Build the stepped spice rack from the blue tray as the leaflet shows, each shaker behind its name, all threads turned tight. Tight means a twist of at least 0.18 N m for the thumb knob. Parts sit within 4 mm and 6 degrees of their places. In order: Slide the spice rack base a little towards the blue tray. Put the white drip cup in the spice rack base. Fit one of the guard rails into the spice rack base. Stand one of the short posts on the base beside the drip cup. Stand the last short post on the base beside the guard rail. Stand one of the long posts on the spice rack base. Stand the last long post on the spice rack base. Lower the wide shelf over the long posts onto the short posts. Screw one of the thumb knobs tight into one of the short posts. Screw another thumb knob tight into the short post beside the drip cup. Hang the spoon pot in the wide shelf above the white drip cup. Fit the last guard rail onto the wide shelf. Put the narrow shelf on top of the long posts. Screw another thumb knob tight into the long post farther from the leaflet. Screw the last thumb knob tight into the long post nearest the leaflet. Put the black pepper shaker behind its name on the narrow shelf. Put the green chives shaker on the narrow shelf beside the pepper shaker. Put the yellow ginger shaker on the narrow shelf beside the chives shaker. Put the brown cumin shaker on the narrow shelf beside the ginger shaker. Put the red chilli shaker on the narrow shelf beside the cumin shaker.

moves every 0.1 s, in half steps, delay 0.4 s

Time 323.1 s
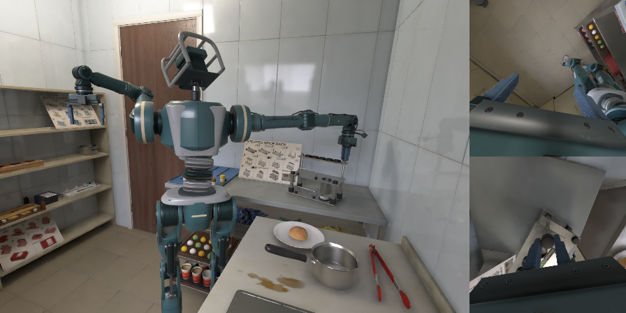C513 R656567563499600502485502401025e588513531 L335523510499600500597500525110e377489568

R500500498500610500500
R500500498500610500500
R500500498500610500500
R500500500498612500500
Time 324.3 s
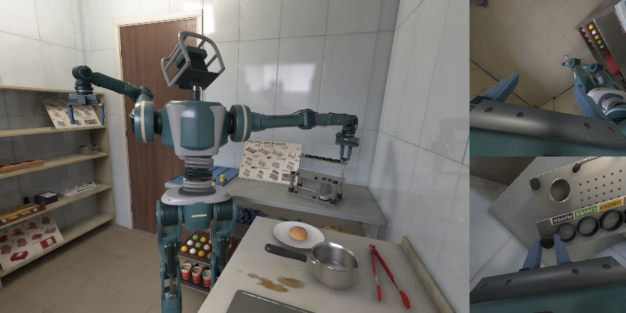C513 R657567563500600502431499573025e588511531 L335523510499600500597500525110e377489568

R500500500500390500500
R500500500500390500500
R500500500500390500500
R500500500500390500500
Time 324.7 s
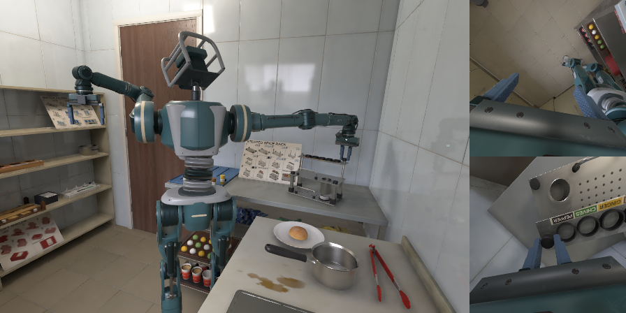C513 R657567563500600502417499556034e588512531 L335523510499600500597500525110e377489568

R498500500500390500500
R498500502500390500500
R500500500500390500500
R500500500500390500500
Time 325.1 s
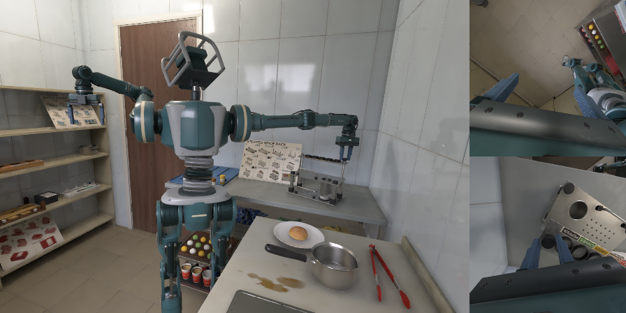C513 R657567563500600502403500477031e588512531 L335523510499600500597500525110e377489568

R500500500500390500500
R500500500500388500500
R500500500500388500500
R500500500498390500500
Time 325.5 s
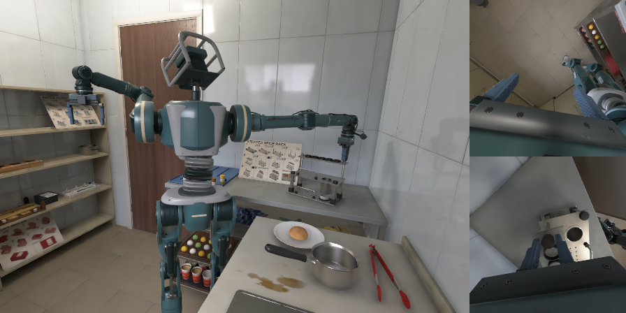C513 R657567563500600502450502413031e588513531 L335523510499600500597500525110e377489568

R500500500498390500500
R500500500500390500500
R500500500500390500500
R500500500500390500500
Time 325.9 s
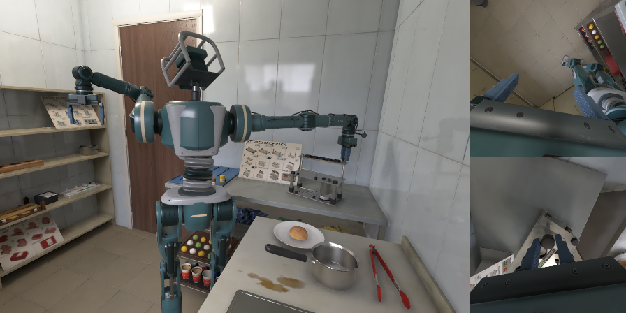C513 R657567563500600502530502405031e588513531 L335523510499600500597500525110e377489568

R500500500500390502500
R500500500500390500500
R500500500500390500500
R500500498500390500500
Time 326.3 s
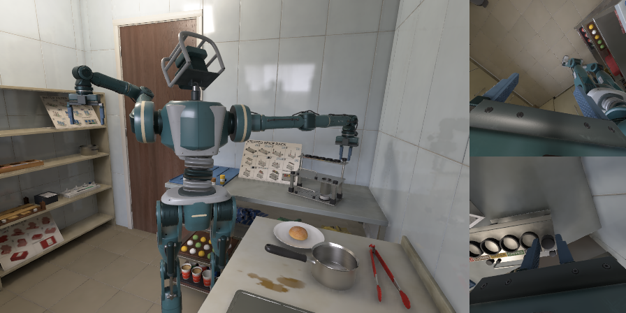C513 R657567563500600502590500457031e588514530 L335523510499600500597500525110e377489568

R500500502500388500500
R502500500500388500500e497494504
R500500500500390500500
R500500500500390500500
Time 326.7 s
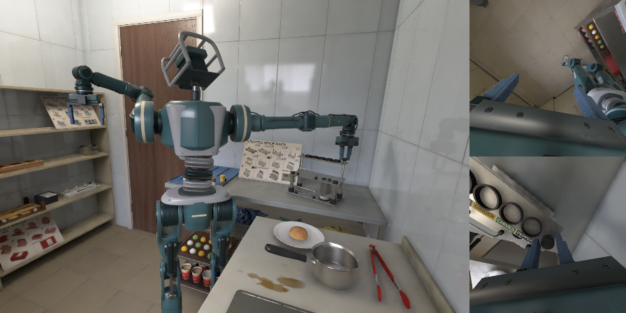C513 R657567563500600502593500536031e588514531 L335523510499600500597500525110e377489568

R500500502500390500500
R500500500500398500500
R500500500500436500500
R500500498500476500500
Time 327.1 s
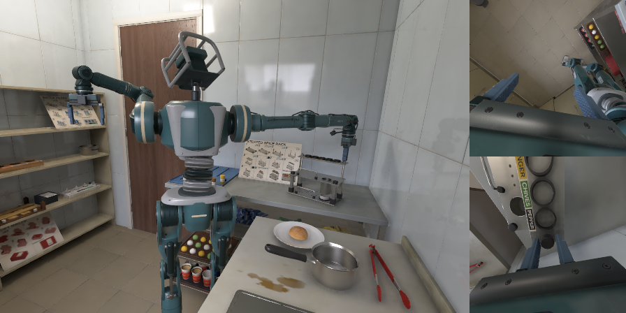C513 R656567563500600502536499593031e588513531 L335523510499600500597500525110e377489568

R500500500
hold
R500500500500508500488
R500500500500546500500
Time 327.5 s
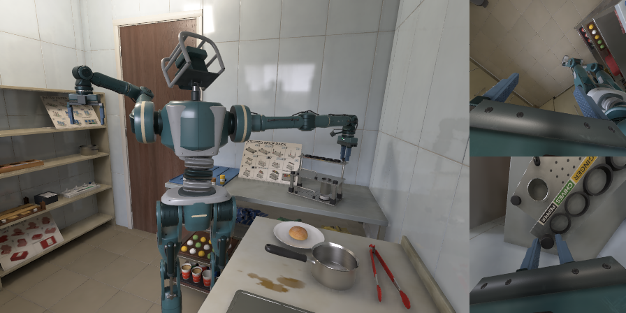C513 R657567563500600502478498598031e588514531 L335523510499600500597500525110e377489568

R500500500500586500500
R500500500500606500500
R500500500500610500500
R500500500500612500490
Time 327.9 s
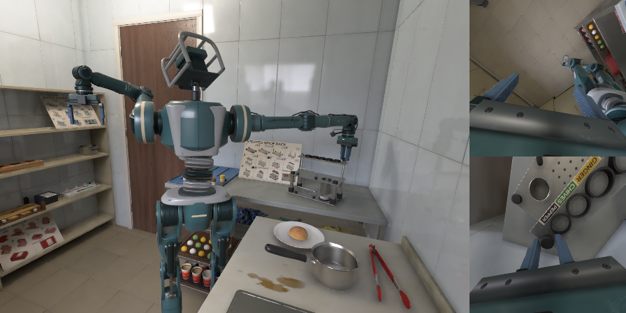C513 R657567563500600502484498599026e588514531 L335523510499600500597500525110e377489568

R500500500500612500500
R500500500500610500500
R500500500500610500500
R502500500500610500500
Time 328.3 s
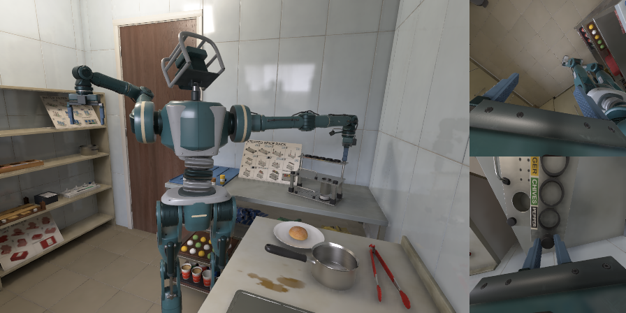C513 R657567563500600502566499575025e588514531 L335523510499600500597500525110e377489568

R502500500498610500500
R500500500498610500500e498494500
R500500500500612498500
R500500500500612500500
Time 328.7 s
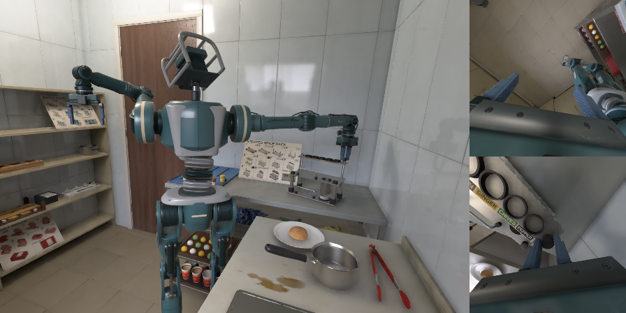C513 R657567563500600502600500503025e588514531 L335523510499600500597500525110e377489568

R502500500500610500500
R500500500498610500500
R500500500498610500500
R500500500500610500500
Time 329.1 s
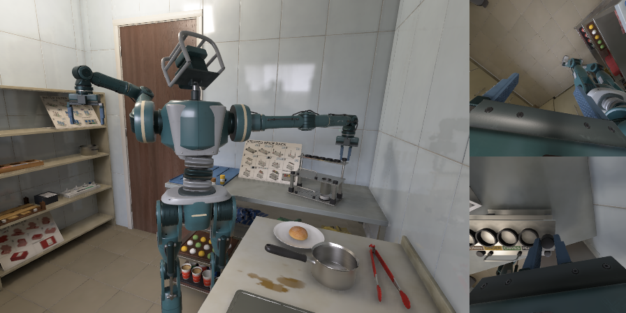C513 R656567563500600502570502429025e588513531 L335523510500600500597500525110e377489568

R500500498500610500500
R500500498500612500500
R500500500498612500500e497492504
R500500500498610500500
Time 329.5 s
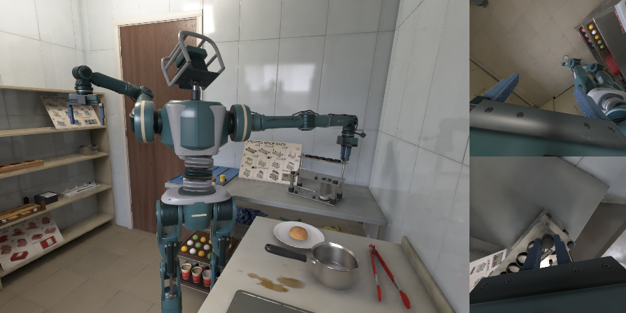C513 R657567563500600502506502400025e588513531 L335523510500600500597500525110e377489568

R500500500500610500500
R500500498500610500500
R500500498500610500500
R500500500500612500500
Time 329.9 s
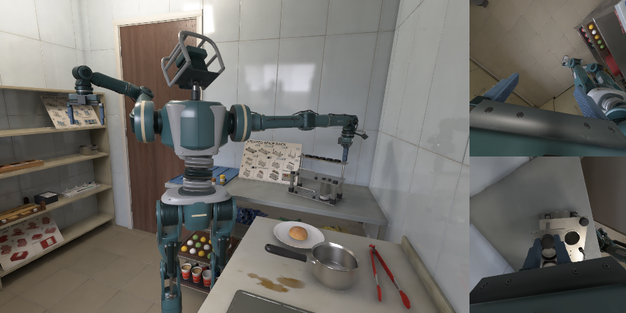C513 R657567563500600502431501428025e588512532 L335523510499600500597501525110e377489568

R500500500500612500500
R500500500500610500500
R500500500500602500500
R500500500500566500500
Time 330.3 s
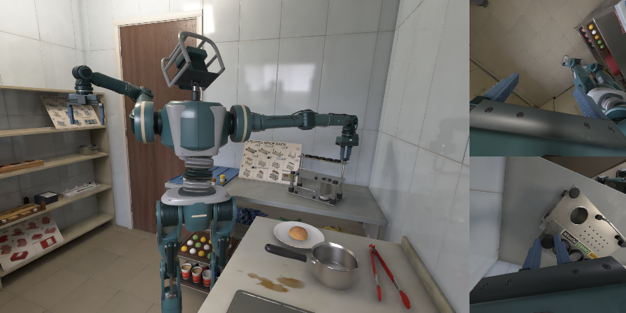C513 R657567563500600502400500501025e588512531 L335523510499600500597501525110e377489568

hold
hold
hold
R500500500500454500510
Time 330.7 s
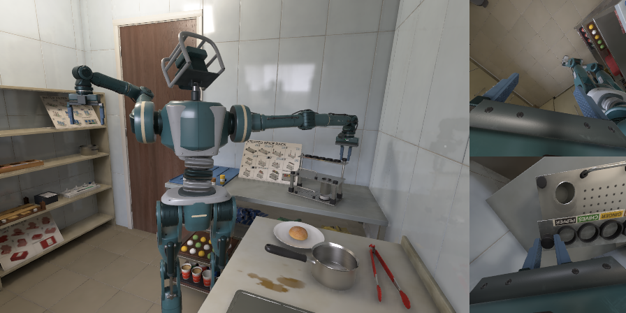C513 R657567563500600502429499570025e588512532 L335523510499600500597500525110e377489568

R500500500500408500506
R500500500500390500500
R500500500500390500500
R500500500500390500500
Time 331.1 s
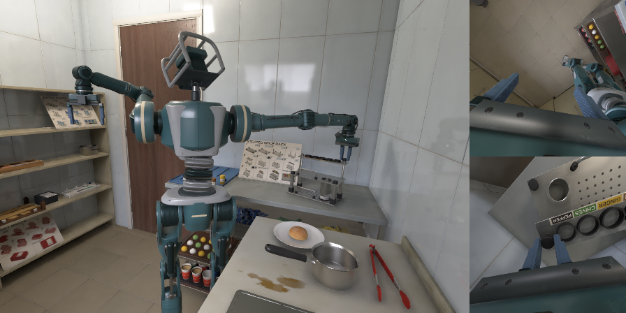C513 R657567563500600502429499570025e588512532 L335523510499600500597500525110e377489568

R500500500500390500500
R500500500500390500500
R500500500500390502500
R500500500500390502500
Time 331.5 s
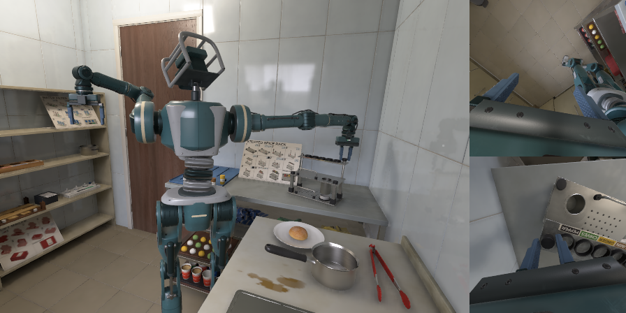C513 R657567563500600502400500498031e588513531 L335523510499600500597500525110e377489568

R500500502500390500500
R500500500500390500500
R500500498500390500500
R500500500500388500500e502496500
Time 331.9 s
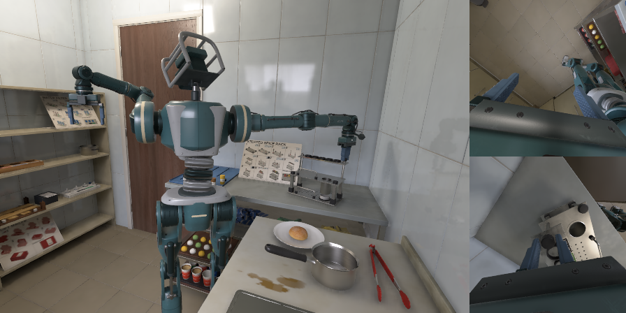C513 R657567563500600501434501425031e588513532 L335523510499600500597500525110e377489568

R500500500500388500500
R500500500500390500500
R500500500500390500500
R500500500500390500500
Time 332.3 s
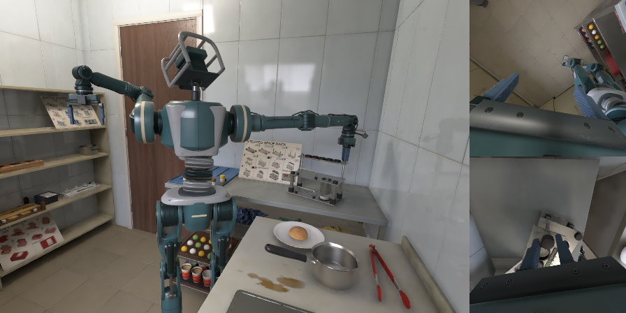C513 R657567563500600502509502400031e588513531 L335523510499600500597500525110e377489568

R500500500500390500500
R500500500500390500500
R500500500500390500500
R500500500500390500500
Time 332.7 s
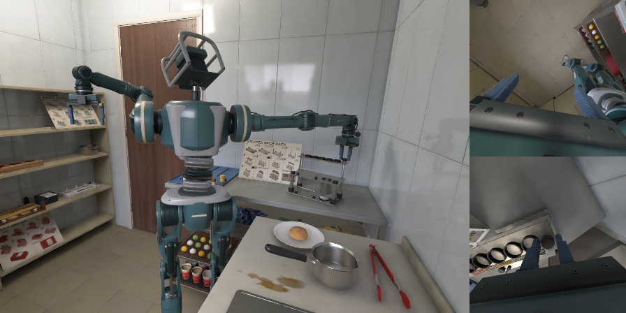C513 R657567563500600502580501439031e588513531 L335523510499600500597500525110e377489568

R500500500500390500500
R500500500500390500500
R500500500500390500500
R500500500500390500500
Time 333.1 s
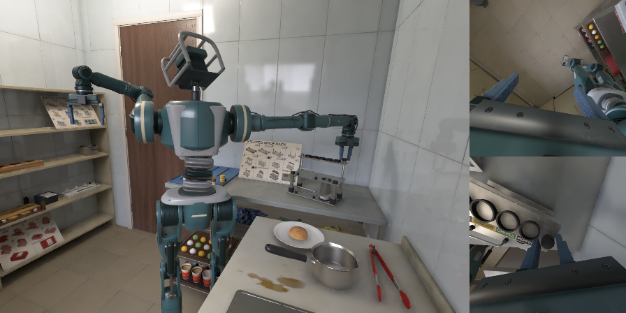C513 R657567563500600502599500517031e588514531 L335523510499600500597500525110e377489568

R500500500500388500500
R500500500500388500500
R500500502500398500500
R500500502500436500500
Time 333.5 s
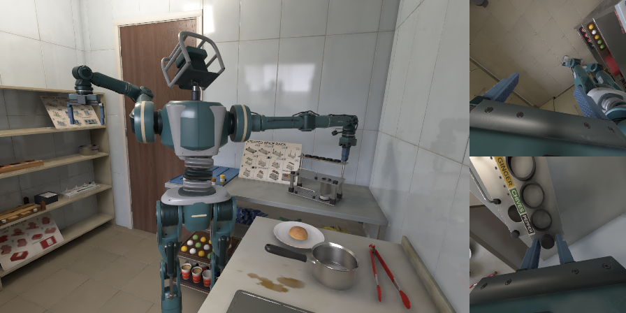C513 R657567563500600502555498583031e588514531 L335523510499600500597500525110e377489568

R500500500500476500500
hold
hold
R500500500500546500487
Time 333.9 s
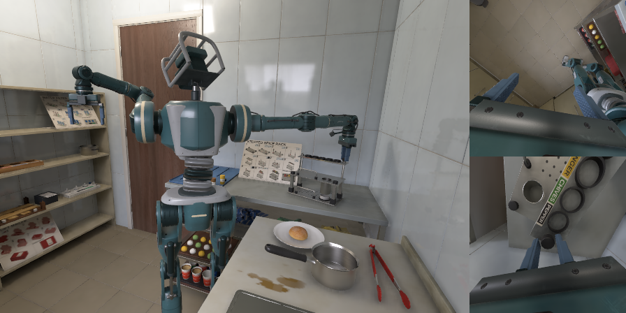C513 R657567563500600502482498598031e588514531 L335523510499600500597500525110e377489568

R500500500500592500500
R500500500500610500500e500492500
R500500500500610500500
R500500500498610500500
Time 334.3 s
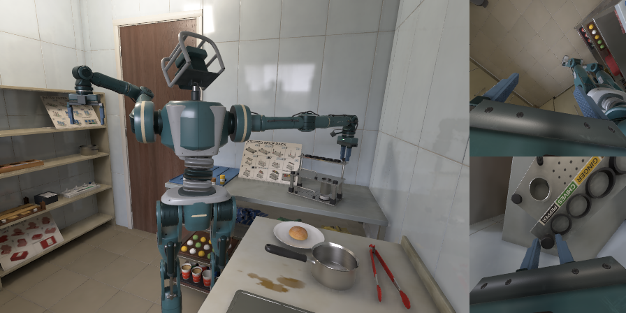C513 R657567563500600502481498598030e588514531 L335523510499600500597500525110e377489568

R500500500500610500490
R500500500500612500500
R500500500500612500500
R500500500498610500500
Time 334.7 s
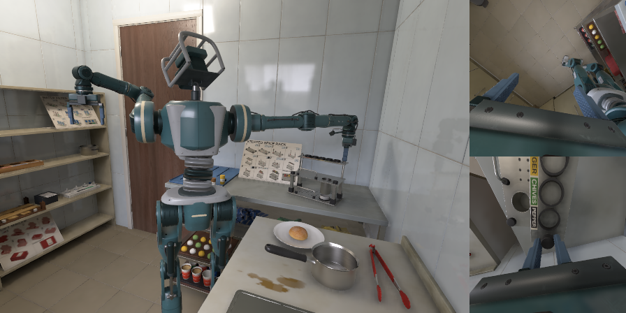C513 R657567563500600502558499582025e588513531 L335523510499600500597500525110e377489568

R500500500500610500500
R500500500500610500500
R500500500500610500500
R500500500500610500500
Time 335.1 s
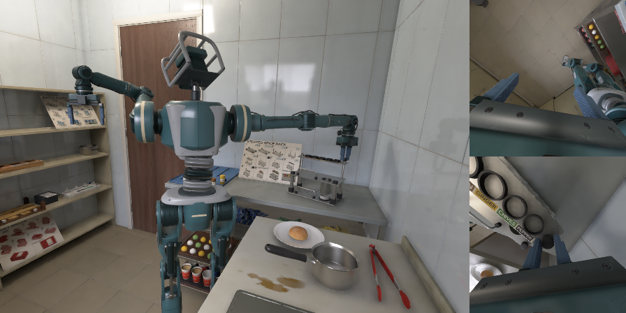C513 R657567563500600502599500513025e588513531 L335523510499600500597500525110e377489568

R500500500500612500500
R500500500500612500500
R500500500500610500500
R500500500500610500500
